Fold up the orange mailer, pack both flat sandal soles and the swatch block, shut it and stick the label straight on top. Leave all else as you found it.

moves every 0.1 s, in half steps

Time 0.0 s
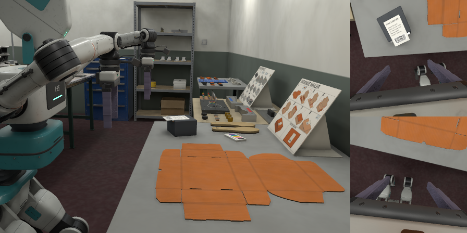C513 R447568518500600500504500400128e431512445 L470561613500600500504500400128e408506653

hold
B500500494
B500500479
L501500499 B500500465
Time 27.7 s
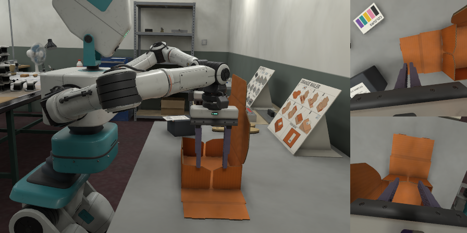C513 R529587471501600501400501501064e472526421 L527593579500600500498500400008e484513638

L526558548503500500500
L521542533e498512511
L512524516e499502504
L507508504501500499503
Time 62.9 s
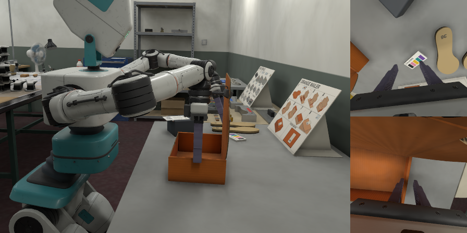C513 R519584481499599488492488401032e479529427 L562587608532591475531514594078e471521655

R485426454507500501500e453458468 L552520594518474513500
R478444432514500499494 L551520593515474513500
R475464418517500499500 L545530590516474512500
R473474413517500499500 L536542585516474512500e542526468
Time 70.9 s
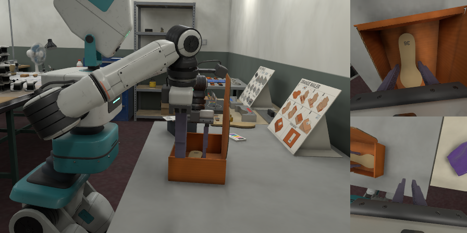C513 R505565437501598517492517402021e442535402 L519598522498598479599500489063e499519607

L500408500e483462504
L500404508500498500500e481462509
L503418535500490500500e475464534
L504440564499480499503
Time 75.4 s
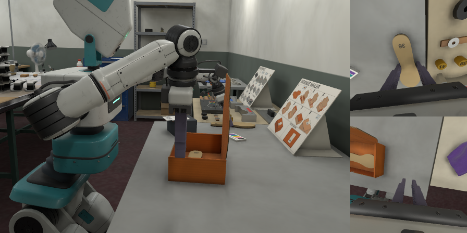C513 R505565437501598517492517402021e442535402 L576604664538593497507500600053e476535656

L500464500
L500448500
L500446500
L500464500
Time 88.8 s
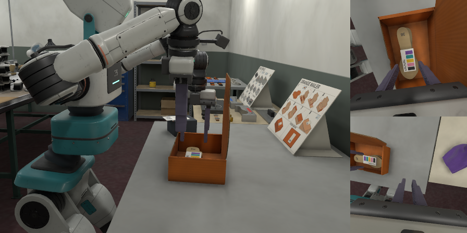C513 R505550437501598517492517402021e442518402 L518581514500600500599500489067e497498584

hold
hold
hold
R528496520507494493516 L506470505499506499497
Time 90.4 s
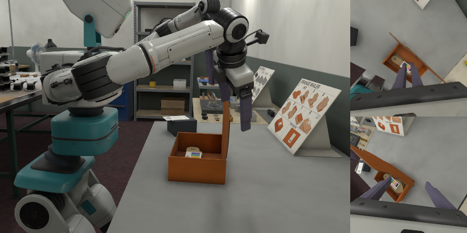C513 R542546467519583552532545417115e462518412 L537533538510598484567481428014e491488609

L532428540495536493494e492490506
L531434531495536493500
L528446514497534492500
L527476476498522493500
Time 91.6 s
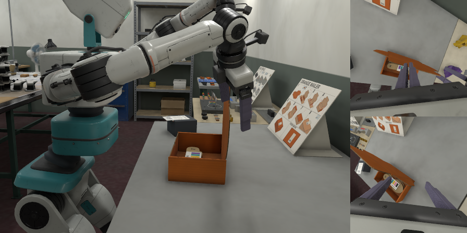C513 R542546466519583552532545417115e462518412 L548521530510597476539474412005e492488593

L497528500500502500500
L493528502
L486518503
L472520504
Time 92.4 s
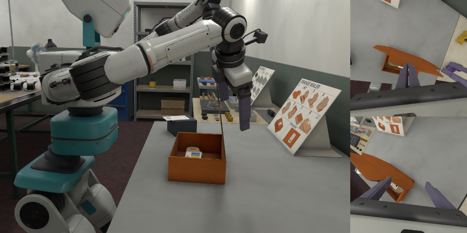C513 R542546467519583552532545417115e462518412 L536526532512596475538472412005e492489608

L475564504e500512533
L483578504
L487570502
L490558502
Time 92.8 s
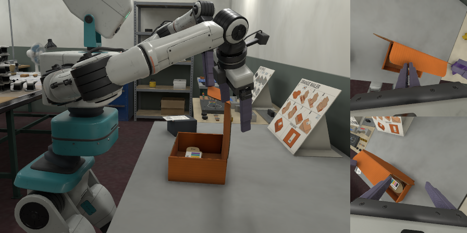C513 R542547466519583552531545417115e462518412 L531538532510596476538474411005e492492614

L497556503
L511562499
L520556499
L504508501
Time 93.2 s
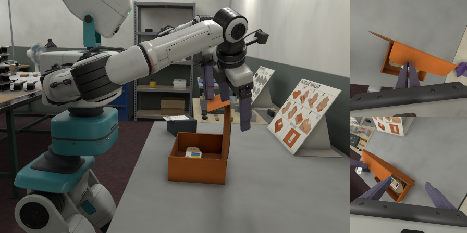C513 R542546466519583552532545417115e462518412 L532549532510596476538474411005e494497616

L486454503
L493422502e481462488
L510418507e483464480
L533434535
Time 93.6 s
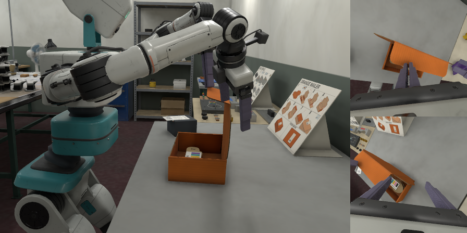C513 R542546466519583552532545417115e462518412 L532535533510597476538474411005e491490613

L548456560499502499518
L543480550493516499500
L528500523490530499537
L522506509490534499500
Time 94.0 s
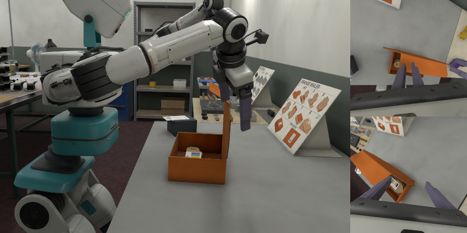C513 R542546467519583552532545417115e462518412 L540530543507595470527470409028e492493617

L520506508489534501533
L522506509487536499500
L522508509487536499519
L519506509487536499500
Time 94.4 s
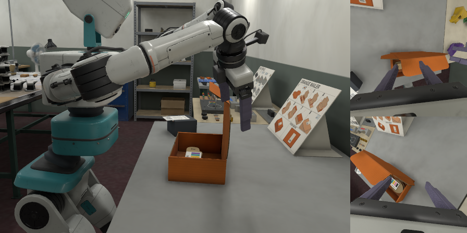C513 R542546466519583552532545417115e462518412 L545531545498592461502461408080e495499617

R500500503499500501497 L517506508487536499519
R501500523499500513500 L517508508487534499500
R503500544500502524500 L516514506490534499510
R507500555497504530500 L516530509492528500500
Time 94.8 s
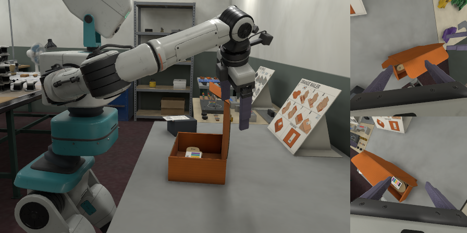C513 R542546471511585552527548416113e468516416 L549533546487588454477452415109e499504612

R507498555497504530497 L516546509493520499500
R504498552497504527500 L510556507496512499500
R502498545498504523500 L503556503
R501498525499502513500 L500534500
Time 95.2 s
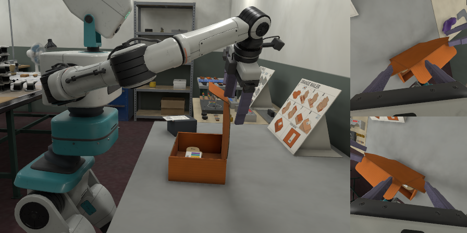C513 R543546483495586550513550415110e479513428 L551544548482586453469449420109e501511614

L500510500
R499500499500500500500
hold
R501504501500500500497 L500504500
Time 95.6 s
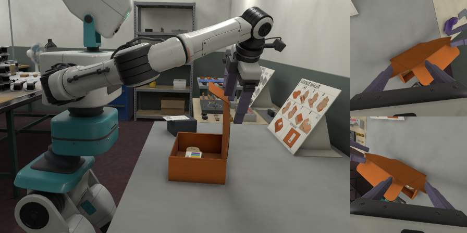C513 R543546484493586550512550414110e480512429 L551546548482586453469449420109e501512614

R500520500497504500497 L496520502504496498500
R496536502493508499500 L493536505508490497500e494504530
R490528502494518500500 L490526505506480500500e486498542
R489518503497528500500 L490514505503472500496e484504550
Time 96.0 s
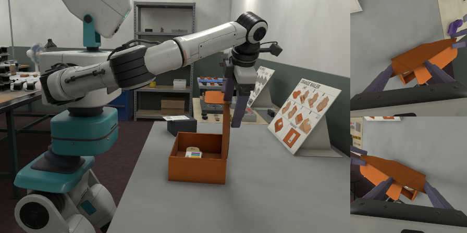C513 R542549484497587549506549413107e478514426 L549549548487588454475452416110e499512620

R486516503499532501500 L486512503501468501500e483506552
R482516505500532503495 L483514501499466501492e478504553
R479516508501532501500 L479514500497468503500e475502551
R479518508504532501493 L477514498494468503487
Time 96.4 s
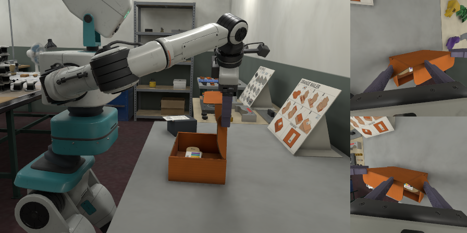C513 R538549485510586551486552415102e469515417 L545549548499586449495449414104e494513632

R479518511507532501500 L479516500493468502500
R479520511508530500492 L479520500492468503491
R478522515513528498500 L477520495487472502500
R479524514517526496491 L477522495483476501491
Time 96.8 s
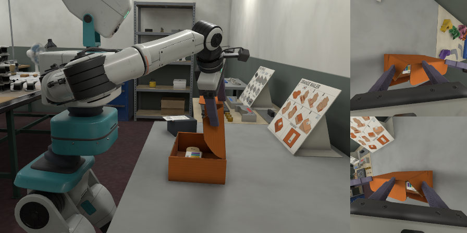C513 R533550487524579556471561426090e458519409 L540550546512579440513439422091e487515644

R481524518520520493500 L478522494479480500500
R485526513520514493500 L483524495479484500500
R491522510511508499500 L490520496489490501500
hold
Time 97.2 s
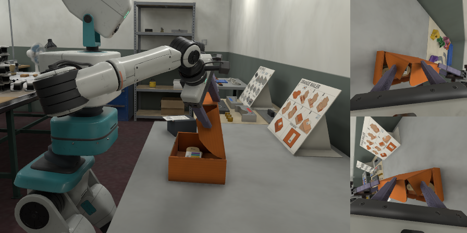C513 R530551490536567565468574440082e447524403 L535551545521568430518427435083e480521653

hold
R479524508503488500500 L479522502496514502500
R455534511511474497500 L456530503489526501500
R448540512513468498500 L451538504489530501500
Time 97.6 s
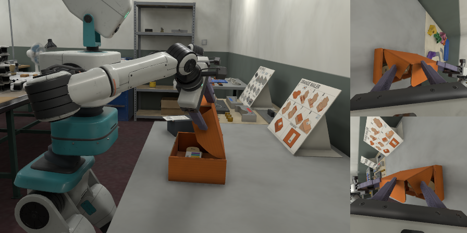C513 R525553491531563571476578442083e443527402 L530553545515564424512423438083e477525656

R454542512508470500500 L456540503489530501500
R459542509501478501500 L461540505496522502500
R464538507494490503500 L465536506506510503500
R468528503486506506500 L471526506514494502500e488480508
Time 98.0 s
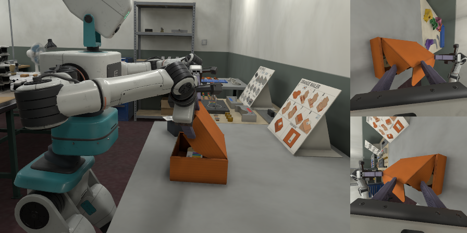C513 R515560492520559578486581443082e438530400 L521560546502560420502420440082e474531659

R470518500479520508500e481484497 L472516507521480503500e487466505
R473512500478526510503 L475512507524474503500
R475512501478526510500 L475510507524474503500
R474514498478526512500 L476512505524474506500
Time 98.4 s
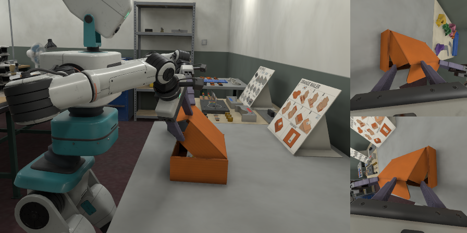C513 R509563492529572564471570435082e435527400 L515563547514572432515431429082e472524660

R476514500477524514500 L478512504523474507500
R476514500477524514500 L476514505523474507500
R477512501481524512500 L478514507523478507500
R487508499489514509500 L487508505514486505500
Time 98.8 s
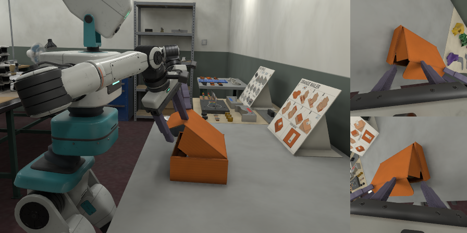C513 R504566492532584544452555432085e440524401 L510566549521584450532445423082e477517655

hold
hold
R500502500500500500500 L500502500
hold
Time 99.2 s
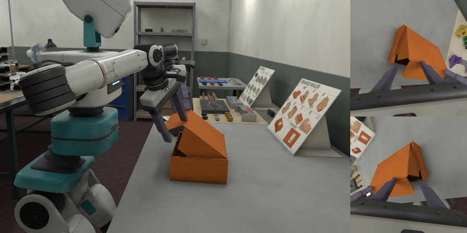C513 R503566492531585543450553432085e441523402 L509566549522585452534447422082e477516654

hold
R499498501492510509497 L524490503501510501505
R496494502484520518500 L548480503504520501508
R496492504480522522500 L564480498506526503500
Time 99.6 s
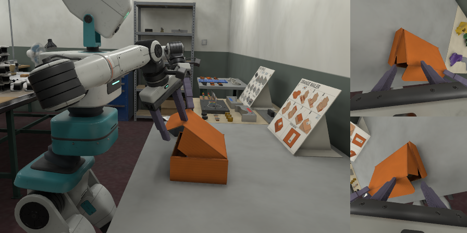C513 R502565492529589535442546433085e447520404 L514564549517586451529448419082e479516653

R496492504480522522496 L570484491504528501500e535496464
R496492504480522522500 L574496478501524501500e542500454
R499492504481522521500 L575510465500520500500e547508445
R499492504481522521500 L575518460500520497500e547512440
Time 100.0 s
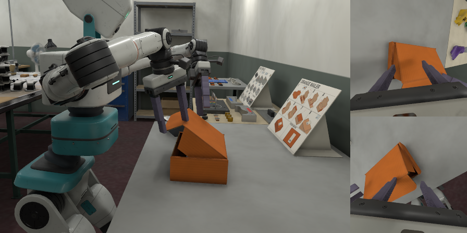C513 R502563493519597517425525439081e461510413 L530563545506587451513450414090e489516642

R497494506484524521494 L575520460500520497500e546510431
R499498510494528516500 L572524454499518499500
R499500513505532510496 L566528449500518497500
R501500514510534507500 L553538442500516497500
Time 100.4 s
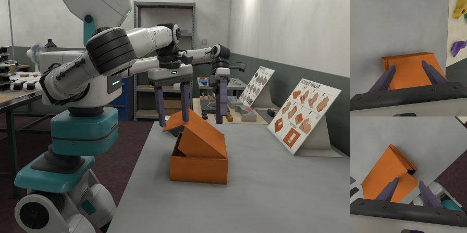C513 R501561495510599508411512455071e468506420 L546568535499587450499450413090e499520626

R502500513512534505495 L538546437501514499500
R502500513512536505500e494496497 L528558442501512499500
R503500511510536507495e494494497 L519568450500508497500
R505498513510534507500 L507576463
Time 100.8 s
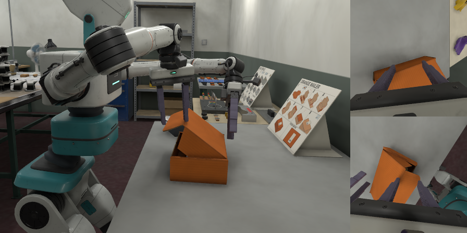C513 R502561498508599514402511482060e467505420 L552581522494587451491450414090e504527609

R505498513510534504496 L499576475499500499500
R505498510510534504500 L496564483
R505498507510532504500 L498548490
R504498504507520504500 L497524494
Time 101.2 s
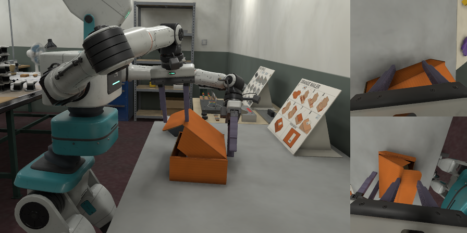C513 R503560500509598519401508509056e466505419 L552595518494587450491450414090e505534607

L499508499
hold
hold
R513514509498500487500 L493502499
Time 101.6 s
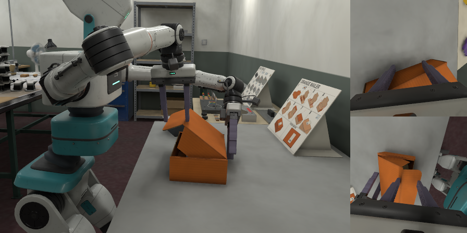C513 R503560500509598520401507511056e466505419 L552596518494587450491450414090e505534607

R528528517496502475500 L484506499500502500500
R535532518497500476500
R540532515499500483500
R543532512500500492500e518504513
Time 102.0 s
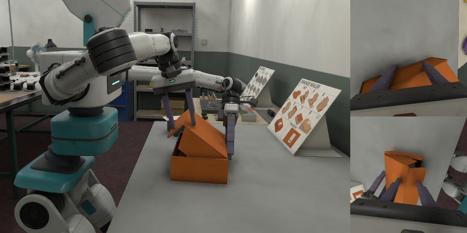C513 R510566503525595518403523512057e469506421 L550597518494587450490450414090e505535608

R539532511500500494500
R520536508498500487500
R499540504498500479500
R487542502501500484500
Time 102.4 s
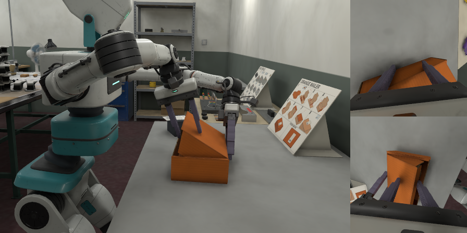C513 R514574505534593516406532511058e471507422 L550597518494587450490450414090e505535608

R483542504501500499516
R475540504502500515500
R469538504504500531520 L499496504
R470534503506498538500 L508472521
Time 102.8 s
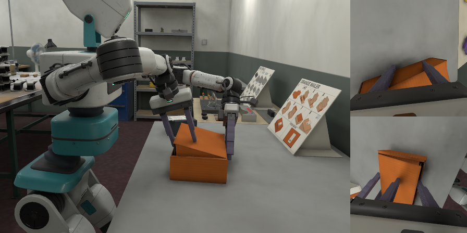C513 R509581506527595518404525512060e472511421 L550596518494587450490450414090e505535608

R477526501505498537500 L519446542500498500497
R492522500504500531500 L524436560497496500500
R494522500503500527500e515510511 L523438575493494502500
L519446585486488503500
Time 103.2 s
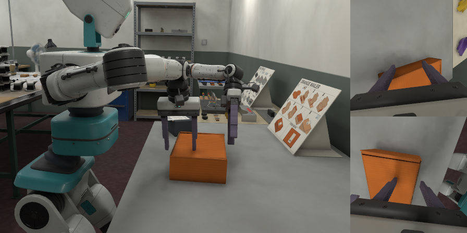C513 R507585506505598521401503512078e475514423 L554583531495585448493448415087e503530617

R494510500500500506500 L510454590482482505493e467498592
L491456590479480505500e455500603
L473452583479480505496e443502605
L460452580480480507500e432504601
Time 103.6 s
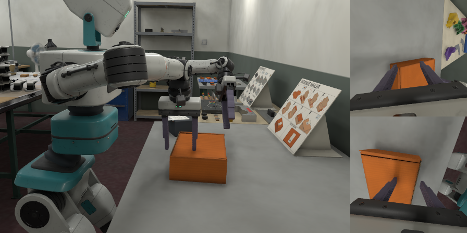C513 R507585506505598521401503512079e475513423 L552573551502576435506435424076e492530640

L455448576480480507496e424502593
L453448576480482504500e416500586
L454448577480482504496
L453448579480480507500
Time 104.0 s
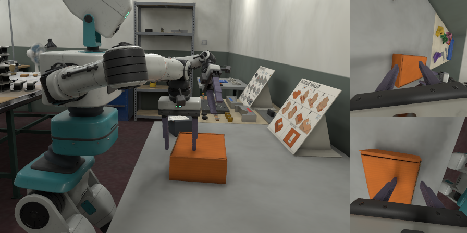C513 R507585506505598521401503512078e475513423 L542561568511566425519425437068e473530659

L451454577480480507496
L446474578479482505500
L438496576478482507496
L437516572478480507500
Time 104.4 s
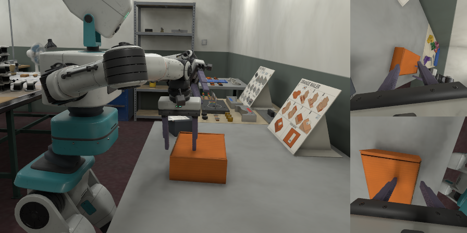C513 R507585506505598521401503512079e475513423 L529555585521554418531417454060e448531671

L437530569479480505496
L435538568482482505500
L435540568482482505496e382490498
L435540568480482504500
